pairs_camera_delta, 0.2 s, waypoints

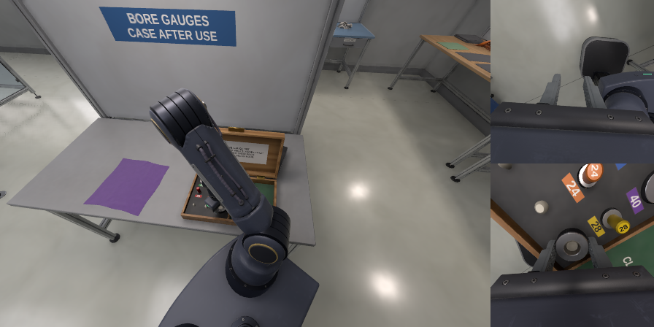R -111 200 791, 0 62 78, 63 -61 49, 51. L -438 419 224, 0 62 78, 63 -60 48, 36. Base. Head -51 51. Camera 790, 0 -62 -78

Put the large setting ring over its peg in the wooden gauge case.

R: position x=+0 y=+2 z=+3 grip=-10 | L: position x=+0 y=+0 z=+0 | base forward=+0 left=+0 turn_left=+0.0
